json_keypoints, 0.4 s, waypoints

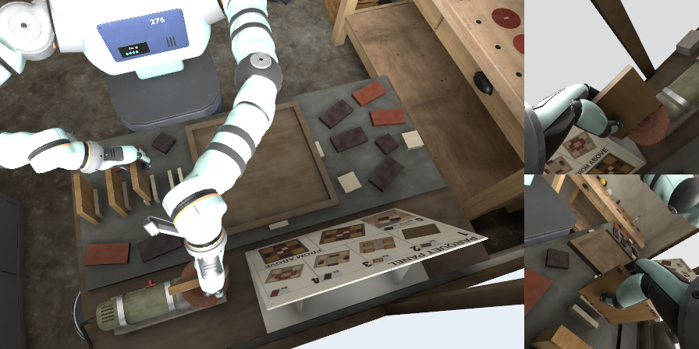R 365 -108 127, 0 10 -99, 3 99 10, 9, tips 13 30 104, 19 52 105, 5 51 105. L 673 -1 204, -13 1 -99, -99 3 13, 9, tips 13 -27 104, 20 -49 105, 5 -49 105. Base. Camera 779 40 861, -38 16 -91, 32 95 3
{"right": {"points": [364.6, -120.3, 246.1, 364.5, -122.5, 125.3, 365.3, -93.8, 128.2], "thumb": [12.8, 29.9, 104.3], "index": [19.4, 51.6, 105.0], "middle": [5.0, 51.2, 105.3]}, "left": {"points": [689.0, -2.2, 322.9, 659.0, -1.1, 205.9, 687.8, -1.9, 202.1], "thumb": [12.7, -27.2, 103.8], "index": [19.9, -48.8, 105.2], "middle": [5.4, -48.8, 105.1]}, "base": [0.0, 0.0, 0.000]}

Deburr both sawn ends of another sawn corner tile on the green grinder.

{"right": {"points": [364.5, -120.1, 246.4, 364.6, -118.0, 126.0, 365.1, -98.1, 128.1], "thumb": [14.0, 46.5, 97.8], "index": [18.4, 44.1, 102.4], "middle": [4.7, 42.7, 101.4]}, "left": {"points": [692.8, 4.0, 316.3, 664.3, -2.3, 199.5, 684.1, -2.9, 196.4], "thumb": [14.8, -42.3, 98.6], "index": [18.5, -40.8, 102.5], "middle": [4.5, -41.4, 101.6]}, "base": [0.1, 0.0, 0.000]}
